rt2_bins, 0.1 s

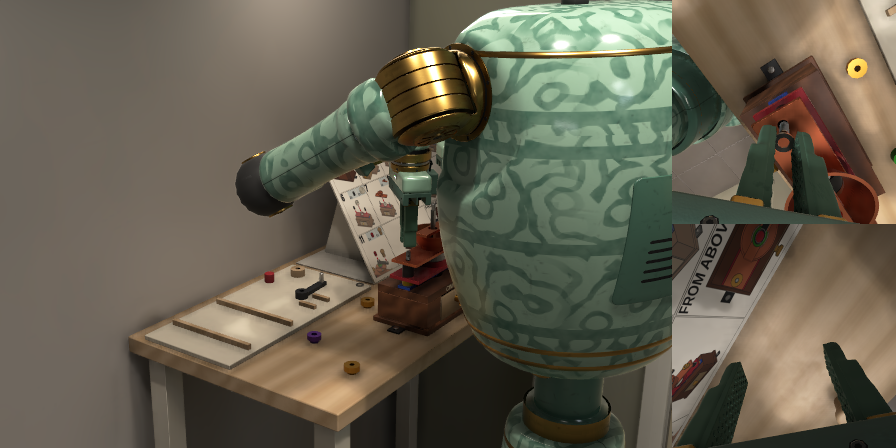R 576 -260 112, 0 -1 -100, -38 -92 1, 59. L 337 51 160, 0 0 -100, 92 -38 0, 14. Base. Camera -888 939 697, 81 -49 -32, -52 -85 0

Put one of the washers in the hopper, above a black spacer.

0 128 128 128 128 128 128 117 128 128 125 128 128 128 255 128 128 128
